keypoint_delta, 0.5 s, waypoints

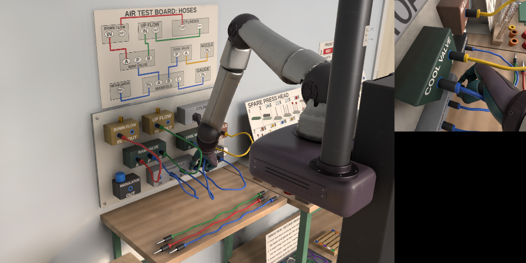R -12 654 1372, -61 75 25, 71 37 60, 3, tips 11 35 123, 15 62 126, 6 45 63, -10 43 56, -22 41 51. Base. Camera 1604, 0 35 94, 100 0 0

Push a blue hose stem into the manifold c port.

R530482477496497496504501503t501496500i500502499m500500501r499499500l501500500 B500500500
